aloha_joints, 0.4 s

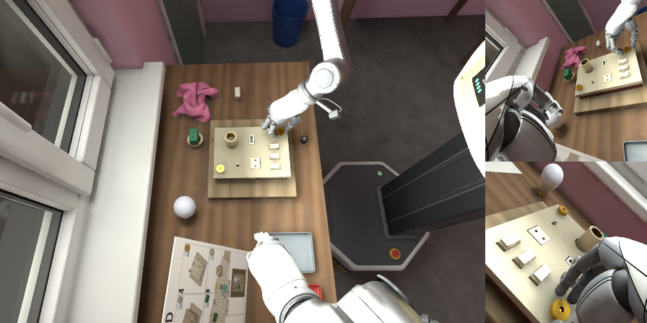R joints 73 51 -123 129 3 -65 118, 481 -127 87, 0 -2 -100, 97 24 0, 27, tips 15 29 134, 26 72 135, 6 73 135, -11 46 61. L joints 117 81 -135 130 104 -15 -10, 532 269 288, 0 0 -100, -50 86 0, 74, tips 9 10 133, 16 -112 134, 6 -47 80, -11 -43 71. Torso joints 801. Base. Camera 578 290 871, 2 -37 -93, -100 0 -3
[2.046, 1.422, -2.364, 2.263, 1.807, -0.267, -0.174, 0.71, 0.009, 0.010, 0.133, 0.016, -0.112, 0.134, 0.006, -0.047, 0.080, -0.011, -0.043, 0.071, 1.281, 0.891, -2.139, 2.259, 0.054, -1.141, 2.052, 0.26, 0.015, 0.029, 0.134, 0.026, 0.072, 0.135, 0.006, 0.073, 0.135, -0.011, 0.046, 0.061, 0.801, 0.000, 0.000, 0.000]

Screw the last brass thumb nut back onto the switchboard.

[2.046, 1.423, -2.362, 2.262, 1.811, -0.269, -0.177, 0.71, 0.009, 0.010, 0.133, 0.016, -0.112, 0.134, 0.006, -0.047, 0.080, -0.011, -0.044, 0.071, 1.385, 1.003, -2.218, 2.018, -0.230, -0.226, 1.572, 0.32, 0.015, 0.026, 0.134, 0.025, 0.075, 0.136, 0.007, 0.076, 0.135, -0.011, 0.043, 0.070, 0.800, 0.000, 0.000, 0.000]
